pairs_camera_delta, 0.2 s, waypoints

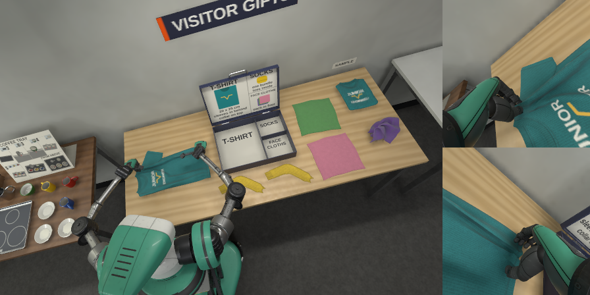R -134 31 1672, 16 46 88, -20 -86 48, 56, tips 15 11 124, 21 82 125, 4 82 125, -13 82 122, -27 85 109. L -534 140 1651, 16 45 88, 21 85 -48, 1, tips 15 -37 125, 20 -53 126, 3 -53 126, -13 -47 122, -27 -49 110. Base. Camera 2270, -16 -46 -87

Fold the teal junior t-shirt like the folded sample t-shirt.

R: position x=+1 y=+1 z=+2 rotation rx=-0.1 ry=+0.1 rz=+0.0 grip=-8 thumb thumb_x=+0 thumb_y=+5 thumb_z=+0 index index_x=+0 index_y=-5 index_z=+0 middle middle_x=-1 middle_y=-5 middle_z=+0 ring ring_x=+0 ring_y=-5 ring_z=+0 little little_x=+0 little_y=-6 little_z=+0 | L: position x=+0 y=+0 z=+0 grip=-1 thumb thumb_x=+4 thumb_y=-35 thumb_z=-17 index index_x=+0 index_y=+20 index_z=-9 middle middle_x=+2 middle_y=+11 middle_z=-6 ring ring_x=+0 ring_y=+0 ring_z=+0 little little_x=+0 little_y=+0 little_z=+0 | base forward=+1 left=+0 turn_left=+0.0
